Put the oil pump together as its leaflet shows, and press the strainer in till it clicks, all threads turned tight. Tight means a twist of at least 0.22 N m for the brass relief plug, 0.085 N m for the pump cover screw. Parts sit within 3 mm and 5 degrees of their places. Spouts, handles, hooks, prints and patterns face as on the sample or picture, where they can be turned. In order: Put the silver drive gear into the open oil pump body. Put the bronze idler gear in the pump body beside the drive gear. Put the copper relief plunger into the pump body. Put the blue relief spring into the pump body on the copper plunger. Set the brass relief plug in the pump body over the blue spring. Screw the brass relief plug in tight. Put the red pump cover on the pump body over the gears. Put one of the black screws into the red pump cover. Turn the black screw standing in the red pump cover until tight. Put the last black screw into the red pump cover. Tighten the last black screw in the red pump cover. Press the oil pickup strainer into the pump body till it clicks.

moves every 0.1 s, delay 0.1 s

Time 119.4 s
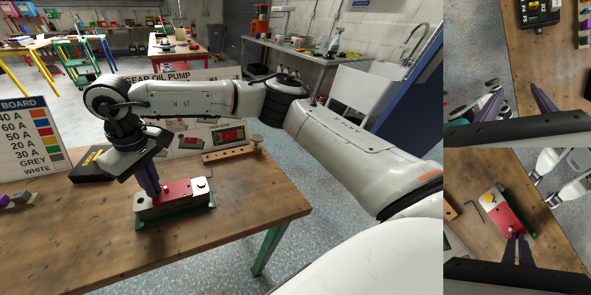C541 R456594309500600500455500411008e530534320 L399586260500600500470500595074e373524189

R500500500500552500500e501495500
R500500500500554500500
R500500500499554500500
R500500500499554500500
R500500500500554500500
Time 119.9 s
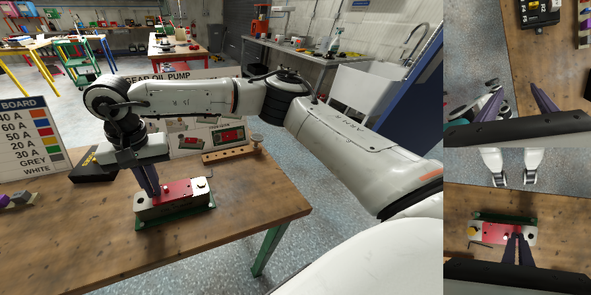C541 R456594309500600500401500483008e530533320 L399586260500600500470500595074e373524189

R500500500500554500500
R500500500500554500500
R500500500500554500500
R500500500500554500500
R500500500500554500500
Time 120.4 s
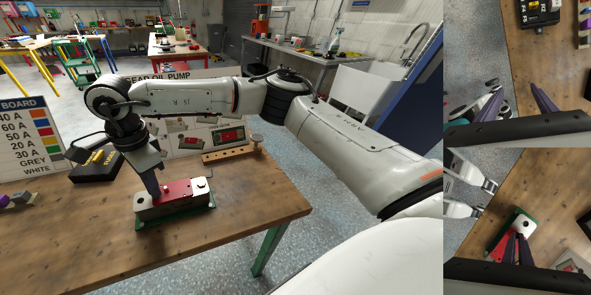C541 R456594309500600500436500577008e530532320 L399586260500600500470500595074e373524189

R500500500500554500500
R500500500500554500500
R500500500500553500500
R500500501500553500500
R500500501499554500500
